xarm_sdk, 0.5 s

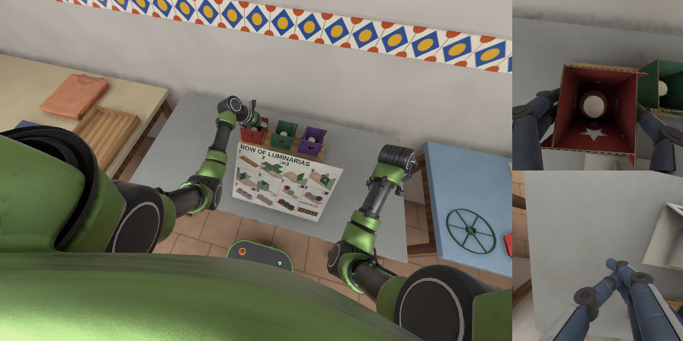R 508 -378 182, 0 1 -100, -26 97 1, 0, tips 0 28 138, 12 21 154, -12 25 156. L 693 193 154, 45 0 -89, 0 -100 0, 86, tips 0 51 145, 12 -52 146, -12 -52 146. Base. Camera 95 17 908, 43 12 -90, 27 -96 0
right.set_servo_cartesian([508.1, -377.5, 181.7, 179.7, -0.1, -164.9])
right.set_gripper_position(0)
right.move_thumb(0.0, 27.7, 138.0)
right.move_index(11.5, 20.7, 153.7)
right.move_middle(-11.5, 24.5, 155.7)
left.set_servo_cartesian([692.7, 193.4, 153.6, -179.9, -26.5, 0.2])
left.set_gripper_position(582)
left.move_thumb(0.0, 51.4, 145.3)
left.move_index(11.5, -51.9, 146.3)
left.move_middle(-11.5, -52.1, 146.5)
base.move(0.0, 0.0, 0.0)

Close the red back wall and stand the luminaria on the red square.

right.set_servo_cartesian([507.9, -377.5, 181.8, 179.6, -0.1, -164.9])
right.move_thumb(0.0, 34.0, 131.6)
right.move_index(11.5, 16.5, 153.6)
right.move_middle(-11.5, 17.9, 153.8)
left.set_servo_cartesian([738.0, 192.8, 130.7, -179.6, -27.2, 0.1])
left.set_gripper_position(482)
left.move_thumb(0.0, 37.7, 145.2)
left.move_index(11.5, -42.5, 146.5)
left.move_middle(-11.5, -41.1, 146.6)
base.move(0.0, -0.1, 0.0)
